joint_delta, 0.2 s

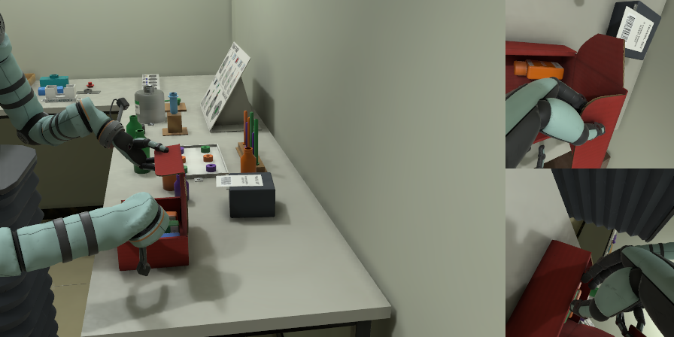R joints 18 25 -16 88 122 -104 -117, 399 -106 857, 41 70 -58, -86 51 1, 26, tips 13 20 105, 18 58 105, 3 59 105. L joints 12 26 -41 125 14 -70 -138, 444 64 972, 86 -50 12, -20 -9 98, 0, tips 13 -31 104, 18 -42 104, 3 -43 103. Torso joints 315. Base. Camera 495 -1180 1383, 11 93 -34, 99 -11 0

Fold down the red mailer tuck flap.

R501499499496495500499502t500500500i501504500m500500500 L477497470457330605504500t500492497i500504498m500500500 B500500500
